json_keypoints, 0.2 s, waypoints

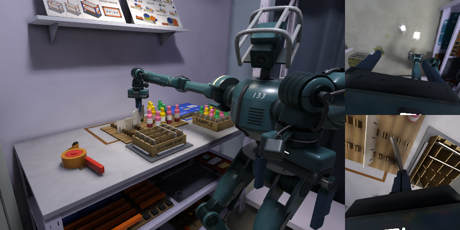R 404 -531 178, 1 0 -100, -77 63 -1, 2. L 426 406 239, 0 0 -100, 0 -100 0, 110. Base. Camera 774 610 512, -44 -85 -29, -89 46 0
{"right": {"points": [403.1, -530.5, 298.3, 412.5, -537.5, 178.4, 395.8, -523.8, 178.2]}, "left": {"points": [425.9, 405.8, 359.3, 426.1, 340.9, 239.3, 425.9, 470.9, 239.3]}, "base": [0.0, 0.0, 0.000]}

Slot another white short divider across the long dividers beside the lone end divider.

{"right": {"points": [402.2, -502.3, 303.3, 411.0, -507.9, 183.3, 393.7, -497.8, 183.3]}, "left": {"points": [426.0, 405.9, 359.3, 426.1, 340.9, 239.3, 426.0, 470.9, 239.3]}, "base": [0.0, 0.1, 0.000]}
